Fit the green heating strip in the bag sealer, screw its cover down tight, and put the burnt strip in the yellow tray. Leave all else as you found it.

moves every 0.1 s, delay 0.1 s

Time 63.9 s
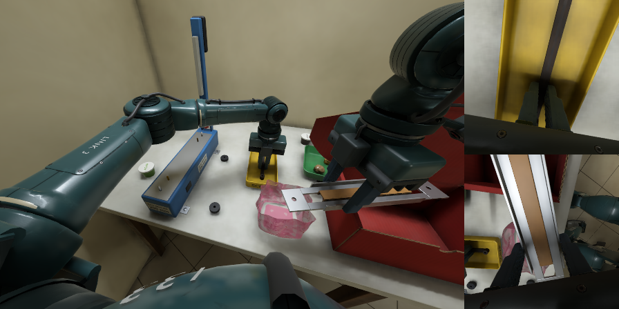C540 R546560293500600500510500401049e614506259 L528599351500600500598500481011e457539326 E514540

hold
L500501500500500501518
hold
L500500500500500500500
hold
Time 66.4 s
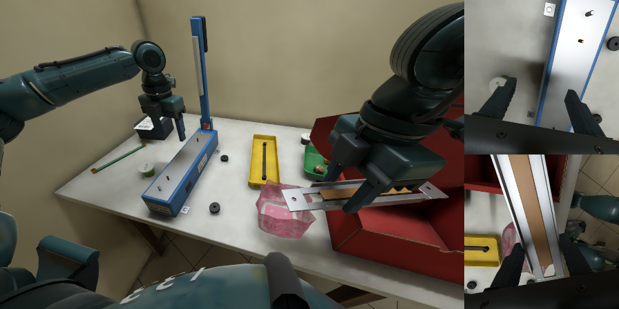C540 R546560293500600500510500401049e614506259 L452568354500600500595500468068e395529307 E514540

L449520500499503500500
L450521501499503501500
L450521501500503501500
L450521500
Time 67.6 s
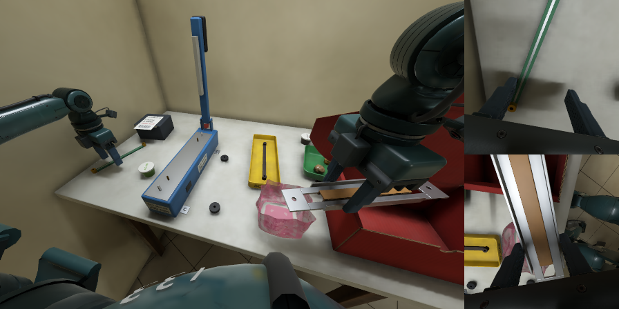C540 R546560293500600500510500401049e614506259 L391594355500600500591500458068e375540282 E514540

hold
L501500500
hold
hold
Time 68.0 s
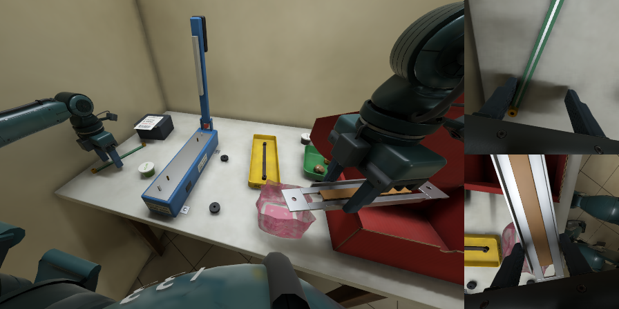C540 R546560293500600500510500401049e614506259 L391596355500600500591500458068e375540282 E514540

L499500501500501500500
L498501502
L498503501
L499504500
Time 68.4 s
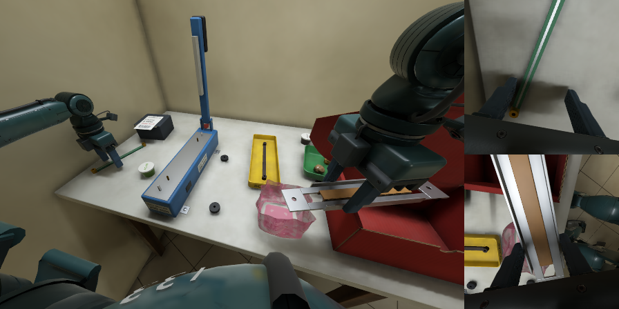C540 R546560293500600500510500401049e614506259 L390596355500600500590500457068e375540282 E514540

L500504500
L500505500
L500505500
L500505500
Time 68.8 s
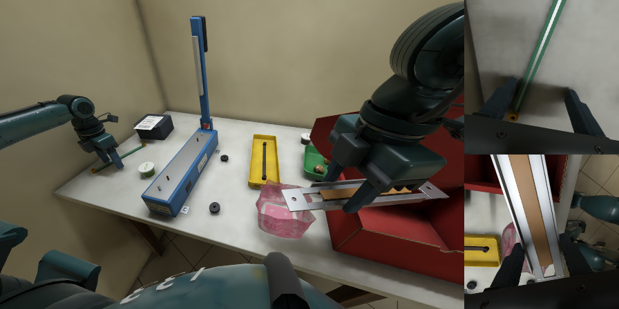C540 R546560293500600500510500401049e614506259 L390598355500600500590500457068e375540282 E514540

L500504500
L500504500
L500504500
L500500500
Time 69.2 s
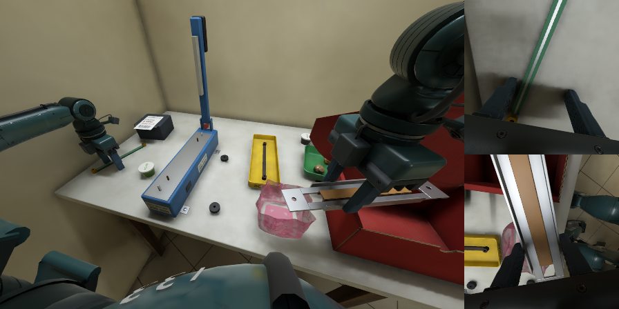C540 R546560293500600500510500401049e614506259 L390600355500600500590500457068e375541282 E514540

hold
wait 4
L500500500501500500460
L500500500501500499460
L500500500500500499460
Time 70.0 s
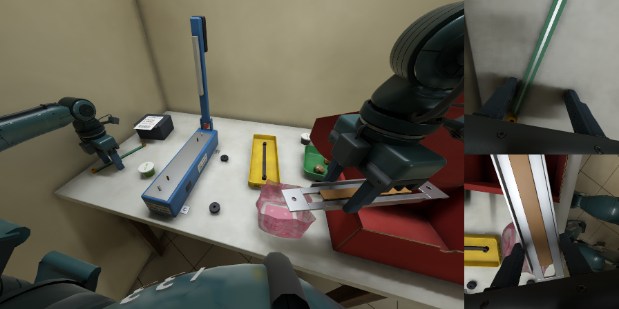C540 R546560293500600500510500401049e614506259 L390600355500600500590500457068e375541282 E514540

L500499500500500500460
L500500500500500500460
L500500500500500500461
hold
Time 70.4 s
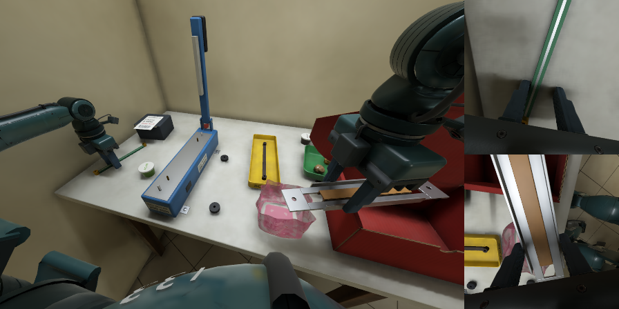C540 R546560293500600500510500401049e614506259 L390599355500600501590500457030e374541282 E514540

L500500500
hold
L500499500
L500494500
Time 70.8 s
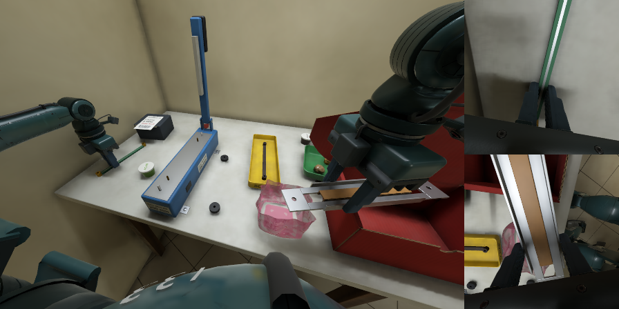C540 R546560293500600500510500401049e614506259 L390600355500600500590500457011e375541282 E514540

L500488500
L500486500
L502487500
L510489497500499500500
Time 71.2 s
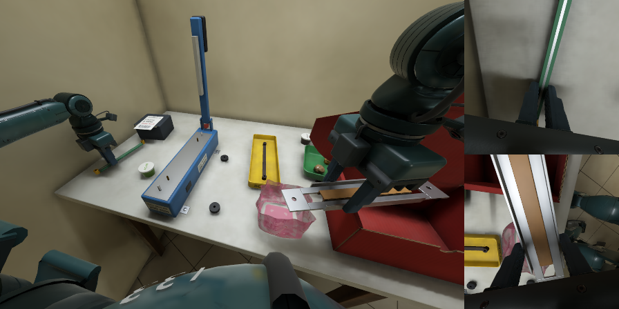C540 R546560293500600500510500401049e614506259 L390596355500600500590500457011e374540281 E514540

L520490493500498500500
L531489489500498500500
L540487487500497500500
L545485486500497500500
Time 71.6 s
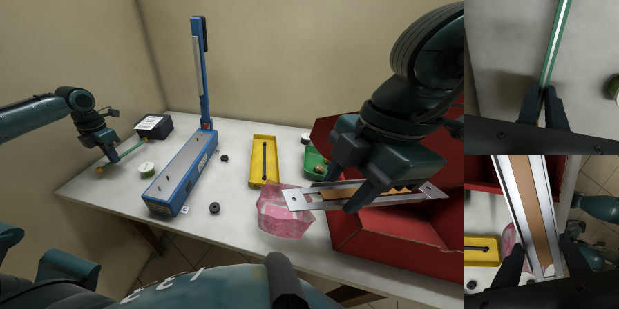C540 R546560293500600500510500401049e614506259 L398591353500600501591500459011e374540281 E514540

L546484485500496499500
L546485484499496499500
L546485485499497500500
L546485485500497500500
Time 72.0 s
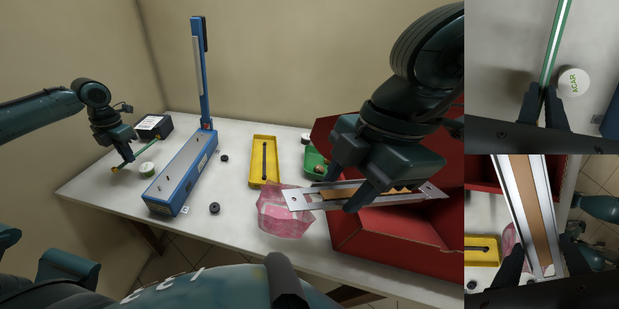C540 R546560293500600500510500401049e614506259 L417585346500600501593500464011e376539284 E514540

L546484485500497499500e510493517
L545485484500496499500e513490519
L545485485500496500500
L544485486500497500500
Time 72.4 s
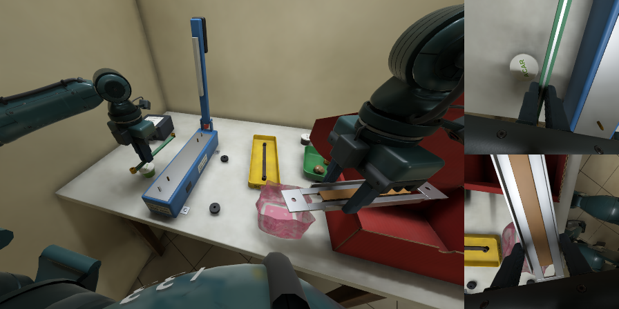C540 R546560293500600500510500401049e614506259 L436579340500600501595500469011e380537291 E514540

L540487487499497499500
L529494490
L518501494500499500500
L508503497
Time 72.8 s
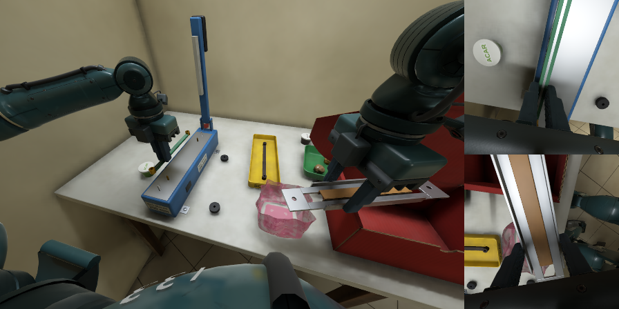C540 R546559293500600500510500401049e614506259 L452573334500600500596500473011e387534300 E514540

hold
hold
hold
L507501502
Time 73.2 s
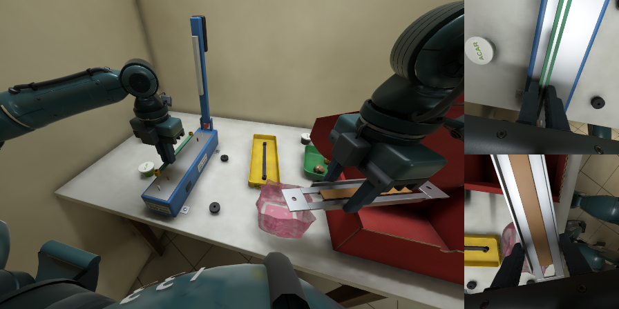C540 R546559293500600500510500401049e614506259 L454574333500600500596500473011e388534301 E514540

L514502504
L513504504
L507505502
L503503501
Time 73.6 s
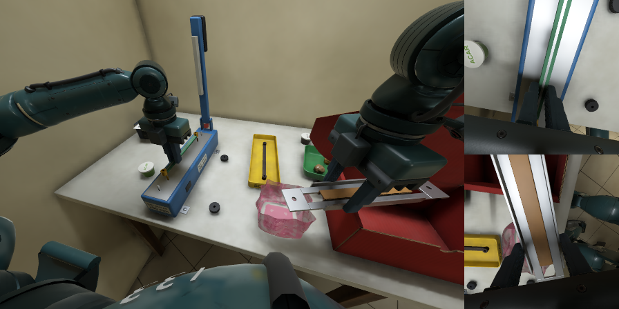C540 R546559293500600500510500401049e614506259 L458575334500600500596500473011e391533304 E514540

hold
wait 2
L500501500
L500503500
L500505499
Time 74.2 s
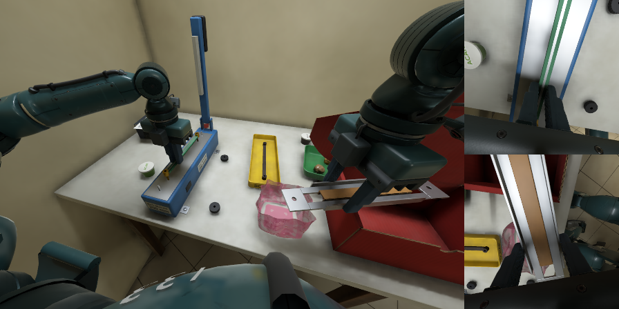C540 R546559293500600500510500401049e614506259 L459576335500600500596500473011e391534305 E514540

L500505499
L499505500
L499506500
L500506500
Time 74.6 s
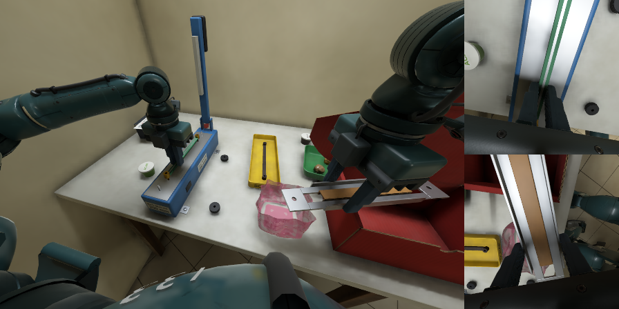C540 R546559293500600500510500401049e614506259 L459578335500600501596500473011e391535305 E514540

L500505500
L500505500
L500505500
L500504500
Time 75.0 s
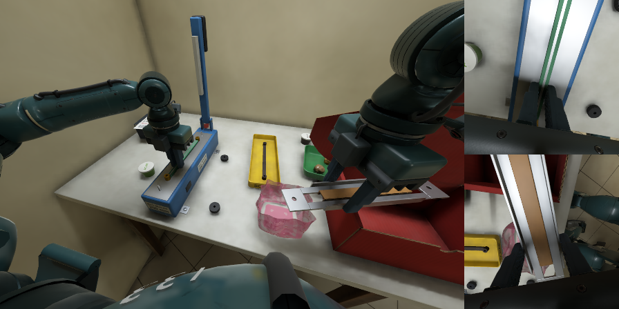C540 R546559293500600500510500401049e614506259 L459580335500600500596500473011e391535305 E514540

hold
hold
L500500500
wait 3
L500500500500500500518
hold
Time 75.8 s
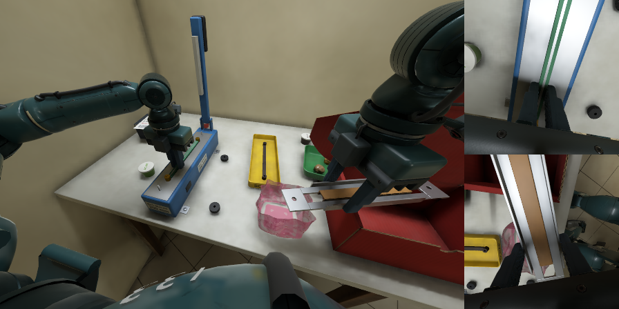C540 R546559293500600500510500401049e614506259 L459581335500600500596500473011e391536305 E514540

hold
hold
hold
hold
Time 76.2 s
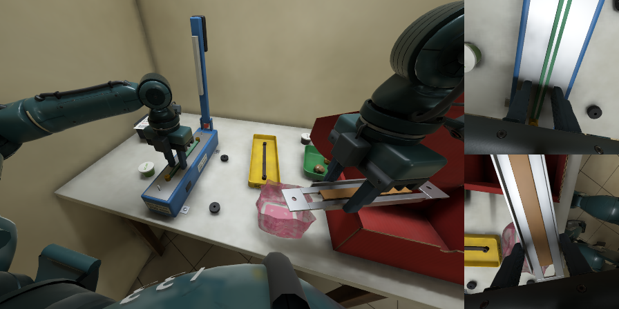C540 R546559293500600500510500401049e614506259 L459581335500600500596500473029e391536305 E514540

L500496501500500500517
L500487501
L502478508
L506476524
L510478537
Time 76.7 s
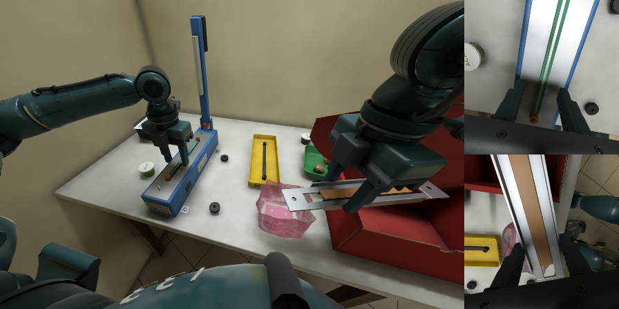C540 R546559293500600500510500401049e614506259 L459576336500600500596500473046e392534305 E514540

L511480543
L511481543
L510482540501499500500e527488516
L508485534
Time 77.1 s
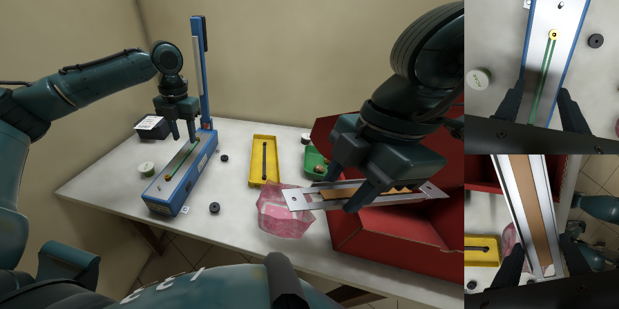C540 R546559293500600500510500401049e614506259 L464567352500600500596500473046e402531313 E514540

L505489524
L503494514
hold
hold
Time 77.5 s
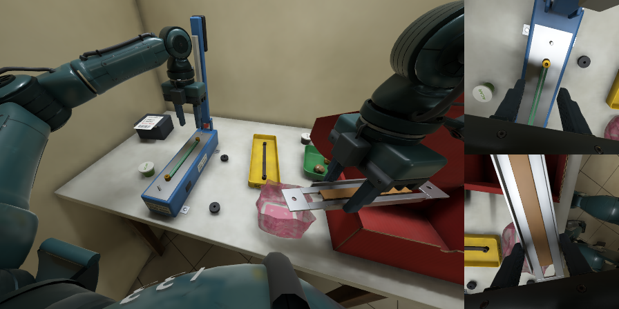C540 R546559293500600500510500401049e614506259 L466562363500600500596500474046e410527317 E514540

L500500500
hold
B500501500
B500506500
B500513500
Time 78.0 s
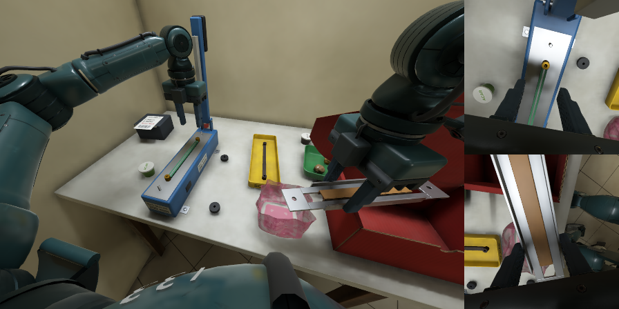C540 R546559293500600500510500401049e614506259 L466562363500600500596500474046e410527317 E514540

B501521500
B501527500
B501532500
B500533500
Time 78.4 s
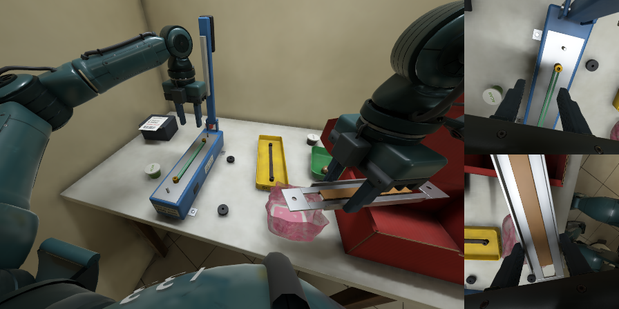C540 R546559293500600500510500401049e614506259 L466562363500600501596500474046e410527317 E514540

B500533500
B501530500
B501525499
B500518500
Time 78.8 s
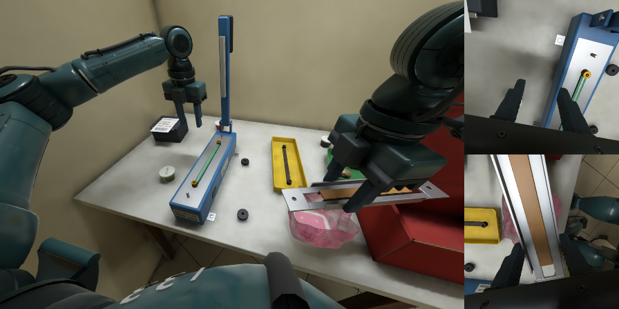C540 R546559293500600500510500401049e614506259 L467562363500600501596500474046e410527317 E514540

B500510500
hold
hold
hold
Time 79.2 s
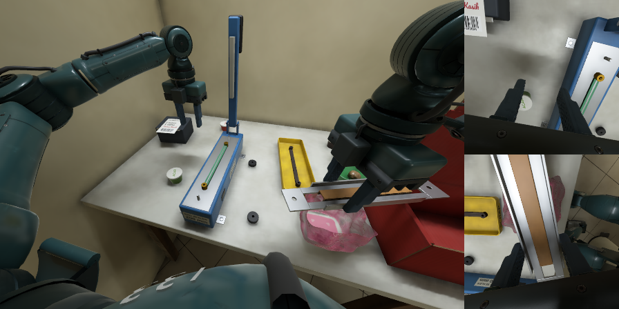C540 R546559293500600500510500401049e614506259 L467562363500600500596500474046e410527317 E514540

hold
hold
hold
R491501498500495500500
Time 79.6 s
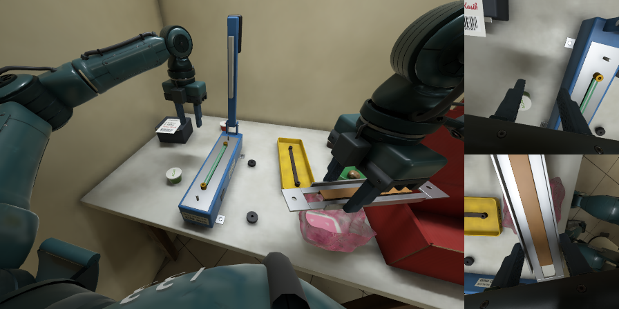C540 R546559293500600500510500401049e614506259 L466562363500600500596500474046e410527317 E514540

R481502496500490500500
R471503494500486500500
R466504493500483500500
R463505492500481500500
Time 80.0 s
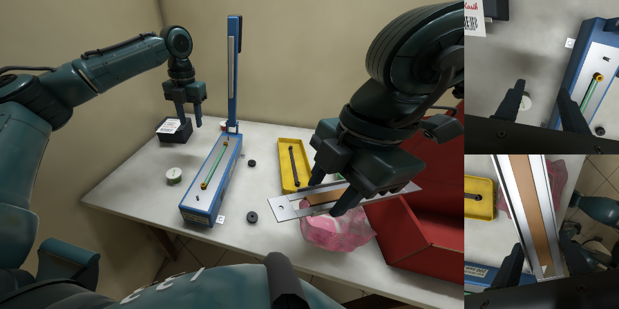C540 R539560291500600500522500403049e610505264 L466562363500600501596500474046e410527317 E514540

R463504493500480500500e471493523
R464504497500481500500
R465504501500481500500
R467504506500481500500
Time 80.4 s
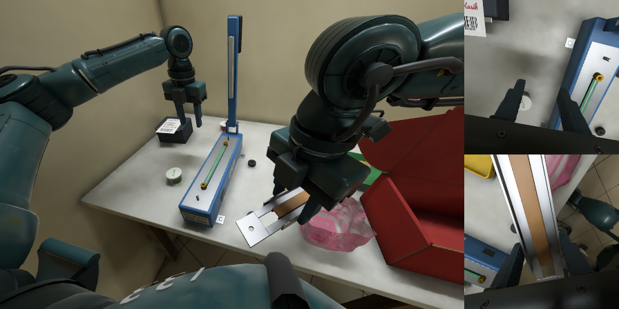C540 R524562288500600500549499413049e598503274 L466562363500600501596500474046e410527317 E514540

R468504510500481500500
R470504515500481500500
R471504519500480501500
R473504524501480501500e474508515
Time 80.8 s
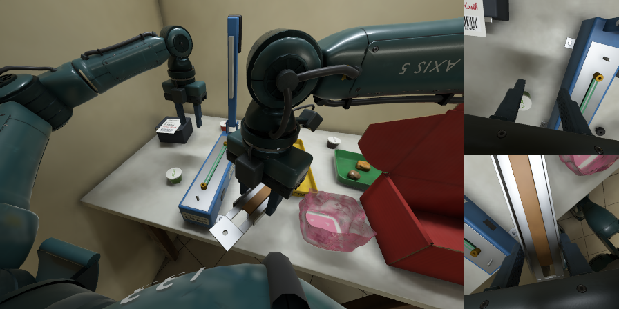C540 R509564293501600499574499433049e585505283 L466562363500600501596500474046e410527317 E514540

R475504527501481500500e473507513
R475504529500481500500e472509512
R475505529500481500500
R478509527501483500500
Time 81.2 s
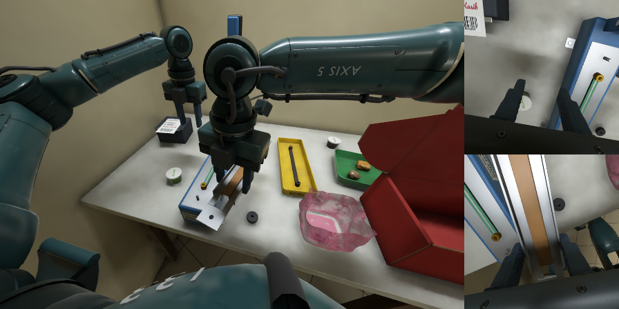C540 R498566305500600499590499456049e573509289 L466562363500600501596500474046e410527317 E514540

R482514522501485500500
R489518513501490500500
R496519505500495500500
R500513500
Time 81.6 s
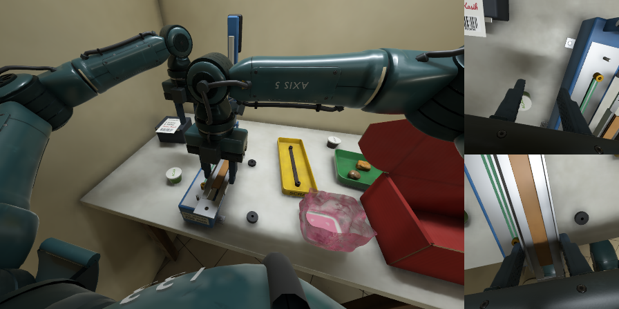C540 R491572312500600500596500474049e565514293 L467562363500600501596500474046e410527317 E514540

hold
hold
hold
hold
R496500507
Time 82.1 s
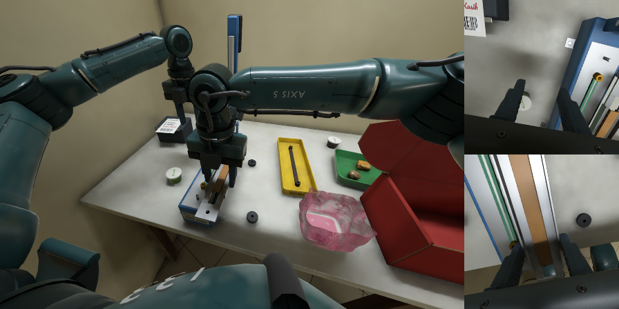C540 R491575312500600499597500474049e565516294 L466562363500600501596500474046e410527317 E514540

R491500515
R488501518
R488501518
R488500518
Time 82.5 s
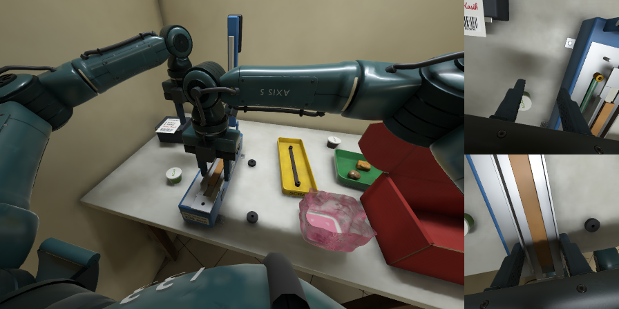C540 R488575318500600499597499474049e560517294 L466562363500600500596500474046e410527317 E514540

R488500518
R491502513
R494503508
hold
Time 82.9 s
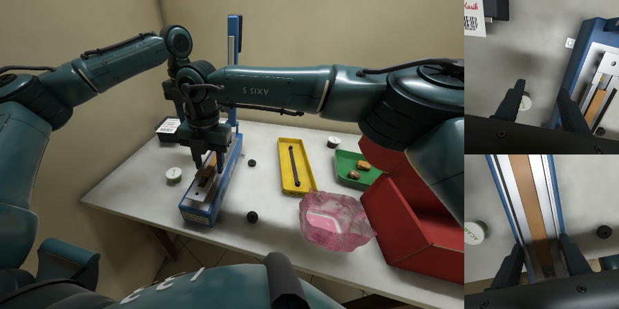C540 R483576324501600499597499474049e553519295 L466562363500600501596500474046e410527317 E514540

R499501501
hold
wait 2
R500501500
R500503500
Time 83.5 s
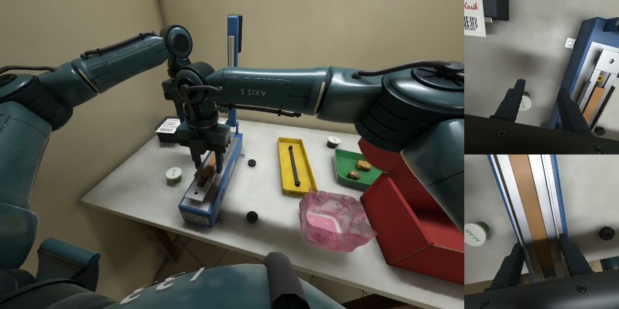C540 R483576325500600500597500474049e553519295 L466562363500600501596500474046e410527317 E514540

R500505500
R500505500
R500505500
R500505500
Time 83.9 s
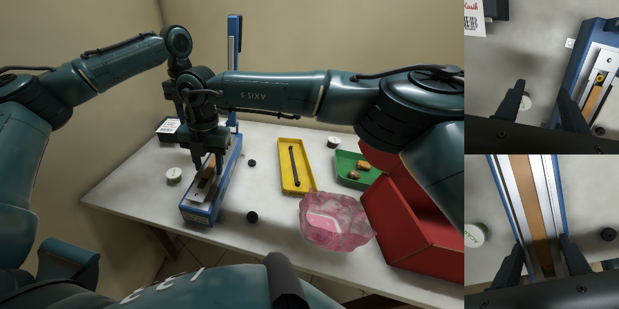C540 R483578325500600500597500474049e553520295 L466562363500600501596500474046e410527317 E514540

R500505500
R500504500
R500504500
R500504500
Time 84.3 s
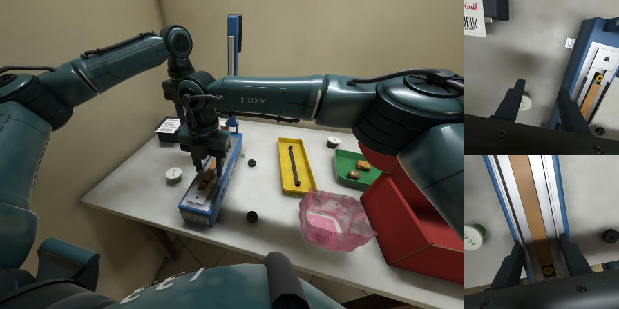C540 R483580325500600500597499474049e553521296 L466562363500600501596500474046e410527317 E514540

R500505500
R500504500
R500503500
hold
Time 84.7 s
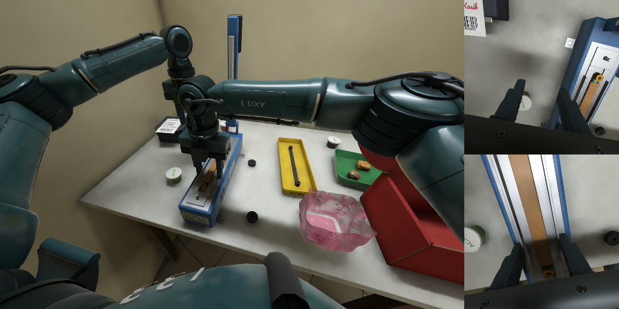C540 R483582325500600500597500474049e553522296 L466561363500600501596500474046e410527317 E514540

R500500500500500500500
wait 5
R501500500499500501514
hold
R500500500500500500500
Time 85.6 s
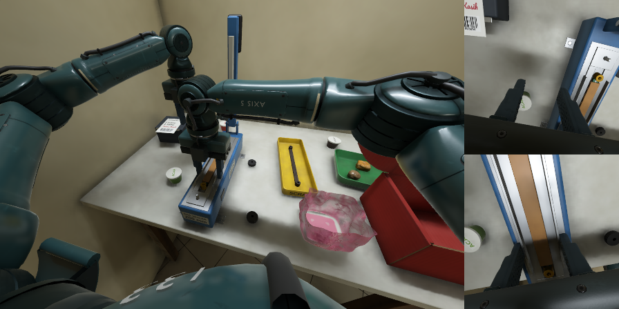C540 R483582325500600500597500474053e553522296 L466562363500600501596500474046e410527317 E514540

hold
R500494500500499500492
R500482500500496500500
R503472498500492500485 L504501499501498500500
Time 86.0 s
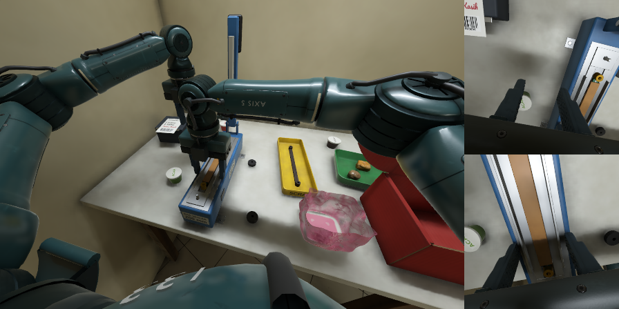C540 R483581325500600500597500475061e553522296 L466562363500600501596500474046e410527317 E514540

R508469493500487500500 L511502497503495501500
R516476487500484500500 L520504495504491501500
R524492481500483500500 L529505494506487502500
R529507477500482500500 L534506493507484502500
